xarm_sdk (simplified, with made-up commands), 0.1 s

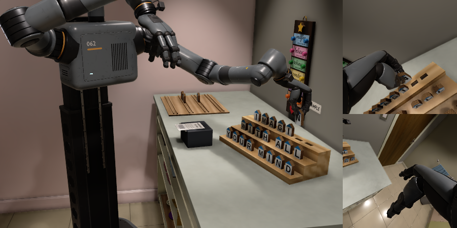R 505 -20 1240, 0 0 -100, 100 0 0, 96, tips 17 -13 122, 29 106 123, 6 107 125, -18 107 121. L 673 470 1023, 6 6 -100, -32 -94 -7, 7, tips 17 -35 123, 25 -59 124, 6 -58 124, -13 -42 56. Base. Camera 1326 -636 1400, -75 59 -30, 62 78 -1
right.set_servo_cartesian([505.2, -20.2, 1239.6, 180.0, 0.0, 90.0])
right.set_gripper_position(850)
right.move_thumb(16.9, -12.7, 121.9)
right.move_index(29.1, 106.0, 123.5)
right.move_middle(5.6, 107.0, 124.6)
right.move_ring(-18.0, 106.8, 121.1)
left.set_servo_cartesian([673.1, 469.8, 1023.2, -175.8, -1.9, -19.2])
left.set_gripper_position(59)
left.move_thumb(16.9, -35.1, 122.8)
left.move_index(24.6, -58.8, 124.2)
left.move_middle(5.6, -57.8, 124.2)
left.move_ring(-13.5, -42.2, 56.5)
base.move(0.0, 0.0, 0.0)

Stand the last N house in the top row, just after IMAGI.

right.set_servo_cartesian([504.5, -19.7, 1239.9, 180.0, 0.0, 90.0])
right.move_thumb(16.8, -12.7, 121.9)
left.set_servo_cartesian([681.3, 471.2, 1005.0, -173.3, -2.9, -15.3])
left.set_gripper_position(0)
left.move_thumb(19.7, -58.8, 112.7)
left.move_index(23.6, -46.8, 119.4)
left.move_middle(5.6, -45.9, 118.2)
left.move_ring(-13.4, -42.2, 56.4)
